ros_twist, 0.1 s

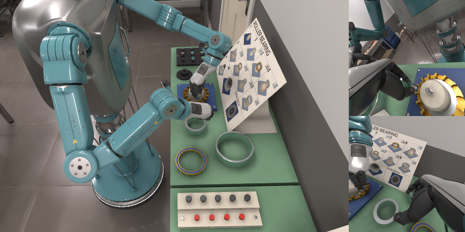R 419 -225 976, 0 42 -91, 100 0 0, 42, tips 15 7 124, 15 86 125, 7 44 74. L 430 -55 930, -1 0 -100, 67 74 -1, 4, tips 15 -33 124, 16 -59 125, 7 -45 63. Base. Camera 357 -808 1637, -3 67 -75, 100 0 -4

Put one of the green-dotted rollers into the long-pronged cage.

right_twist: {linear: {x: 0.000, y: 0.000, z: 0.000}, angular: {x: 0.00, y: 0.00, z: 0.00}}
right_gripper: {position: 0.042}
right_thumb: {thumb_x: 0.000, thumb_y: 0.000, thumb_z: 0.000}
right_index: {index_x: 0.000, index_y: 0.000, index_z: 0.000}
right_middle: {middle_x: 0.000, middle_y: 0.000, middle_z: 0.000}
left_twist: {linear: {x: 0.000, y: 0.000, z: 0.000}, angular: {x: 0.00, y: 0.00, z: 0.00}}
left_gripper: {position: 0.000}
left_thumb: {thumb_x: 0.000, thumb_y: 0.000, thumb_z: 0.000}
left_index: {index_x: 0.000, index_y: 0.000, index_z: 0.000}
left_middle: {middle_x: 0.000, middle_y: 0.000, middle_z: 0.000}
cmd_vel: {linear: {x: 0.000, y: 0.000}, angular: {z: 0.00}}
